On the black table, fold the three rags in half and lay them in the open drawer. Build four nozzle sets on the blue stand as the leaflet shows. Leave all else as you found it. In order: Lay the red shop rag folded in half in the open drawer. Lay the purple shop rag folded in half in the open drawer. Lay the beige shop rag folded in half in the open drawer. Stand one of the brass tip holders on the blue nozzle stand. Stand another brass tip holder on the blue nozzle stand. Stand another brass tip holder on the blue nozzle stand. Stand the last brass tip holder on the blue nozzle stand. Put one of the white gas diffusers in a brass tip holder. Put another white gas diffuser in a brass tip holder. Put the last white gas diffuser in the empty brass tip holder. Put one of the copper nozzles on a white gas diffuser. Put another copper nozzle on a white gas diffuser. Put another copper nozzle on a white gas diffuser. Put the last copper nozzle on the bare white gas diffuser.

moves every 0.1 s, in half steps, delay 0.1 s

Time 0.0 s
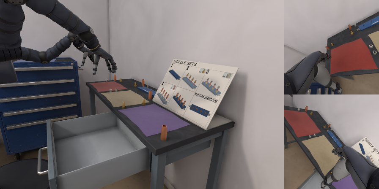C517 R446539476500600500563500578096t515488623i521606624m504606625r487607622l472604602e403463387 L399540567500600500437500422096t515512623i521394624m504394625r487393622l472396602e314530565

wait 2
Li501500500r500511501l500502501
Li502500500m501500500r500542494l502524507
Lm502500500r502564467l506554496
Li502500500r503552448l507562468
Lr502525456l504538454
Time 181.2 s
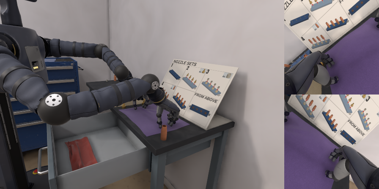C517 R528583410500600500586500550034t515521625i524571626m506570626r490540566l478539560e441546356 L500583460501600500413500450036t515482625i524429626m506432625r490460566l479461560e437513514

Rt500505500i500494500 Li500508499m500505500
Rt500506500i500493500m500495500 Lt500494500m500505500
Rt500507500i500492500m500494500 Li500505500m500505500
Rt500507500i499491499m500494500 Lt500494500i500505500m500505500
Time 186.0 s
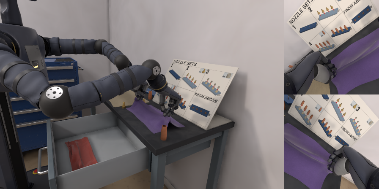C517 R529570410500600500586500550000t515539624i523557624m506551626r490543556l478542551e443540356 L500570460500600500414500450000t516466623i523453625m504457623r490457556l478458551e437506515

R498494501 L500492500e500496500
Le500498500
hold
hold
R501498502
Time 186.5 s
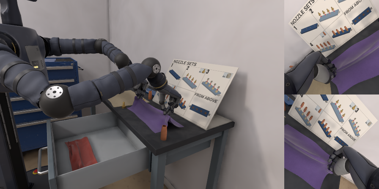C517 R528569410500600500586500550000t515539624i523557624m506551626r490543556l478542551e443540355 L500569460500600500413500450000t516466623i523453625m504457623r490457556l478458551e436505515

R501492502 L500494500
R500486500 L500486500
R500476500 L498476501
R500470500 L498468501
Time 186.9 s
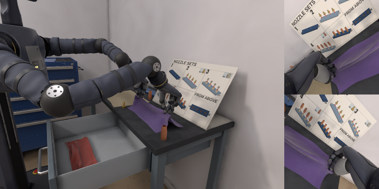C517 R529566410500600500586500550000t515539624i523557624m506551626r490543556l478542551e444539356 L500566460500600500413500450000t516466623i523453625m504457623r490457556l478458551e436504516

R500466500 L498466501
R500466500 L500466500
R500464500 L500466500
R498464501 L498464499e498474499
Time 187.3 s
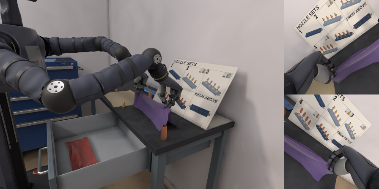C517 R529559410500600500586500550000t515539624i523557624m506551626r490543556l478542551e445536356 L500559460500600500413500450000t516466623i523453625m504457623r490457556l478458551e436501516

R493460496 L491460496
R487456491 L485456491
R478460487 L478460487
R471470483e490490468 L471470483
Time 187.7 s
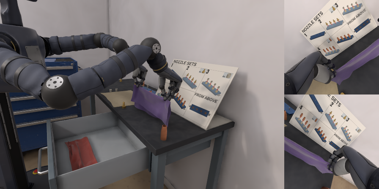C517 R526550409500600500586500550000t515539624i523557624m506551626r490543556l478542551e445533354 L497550458500600500413501450000t516466623i523453625m504457623r490457556l478458551e435495516

R463484477499500502500 L463484477499500502500
R456494472 L456494472
R444500469499500504500 L446500468499500504500
R437502465499500504500 L437502463e501492489
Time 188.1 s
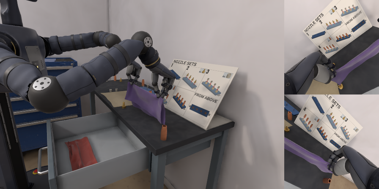C517 R516548403499600499586501550000t515539624i523557624m506551626r490543556l478542551e441533345 L488548453499600500413499450000t516466623i523453625m504457623r490457556l478458551e435494515

R430500462497500505500 L430502460497500505500e501492489
R428502461 L428500461e502494485
R429502465497500505500 L429502465497500505500e504498483
R432504470 L432504470
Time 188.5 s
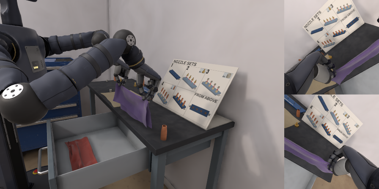C517 R501549396497600497586504550000t515539624i523557624m506551626r490543556l478542551e432535333 L472548445497600498414496450000t516466623i523453625m504457623r490457556l478458551e436493512

R434508478498500507500 L434508478498500507500
R433516482496500509500 L434516484496500507500
R431526489496500509500 L431526489496500507500e499492496
R430534491496500507500 L430534491496500507500e498486494
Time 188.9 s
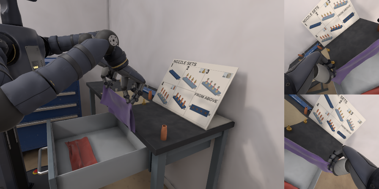C517 R487552392492600495586509550000t515539624i523557624m506551626r490543556l478542551e424535325 L458552441493600495414491450000t516466623i523453625m504457623r490457556l478458551e436493511

R432540493496500507500 L432540491496500509500e502504493
R436544494496498509500 L434544492496500509500e505520497
R443546494494498510500 L443546494496500509500
R450546492494500508500 L451546494496500507500
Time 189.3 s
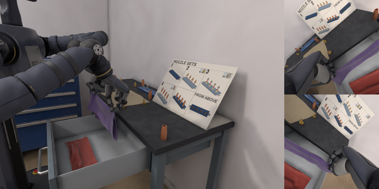C517 R473561390486599492585516550000t515539624i523557624m506551626r490543556l478542551e416536319 L444561440487599493415485450000t516466623i523453625m504457623r490457556l478458551e437496510

R459544492496500507500 L461546492496500507500
R466544490498500507500 L468544490496500507500
R474542488497500505500 L472542489
R477544490497500505500 L475542490497500505500
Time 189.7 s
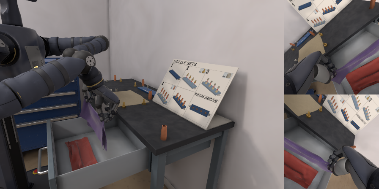C517 R465571388482598489584521549000t515539624i523557624m506551626r490543556l478542551e410536316 L436571438482598490415480451000t516466623i523453625m504457623r490457556l478458551e438503507

R477544491 L479544489497500505500
R479544491499500504500 L481546490497500505500
R483546490497500505500 L483544492
R488546493 L486544493499500502500
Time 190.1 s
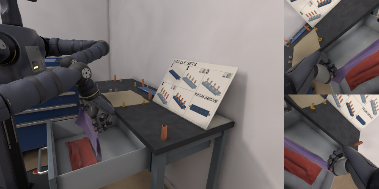C517 R460580386479597488584524549000t515539624i523557624m506551626r490543556l478542551e406536314 L432580436479597488416476451000t516466623i523453625m504457623r490457556l478458551e438510505

R493538496499500502500 L493538496497500503500e498538499
R495526497499500502500 L498528499
R498512501 L498514501
R498506501
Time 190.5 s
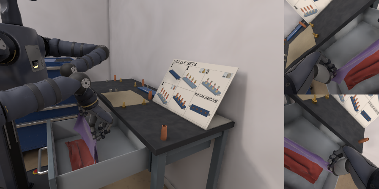C517 R459586386478597487583526549000t515539624i523557624m506551626r490543556l478542551e404537313 L431586435478597487416475451000t516466623i523453625m504457623r490457556l478458551e438515505

hold
hold
hold
hold
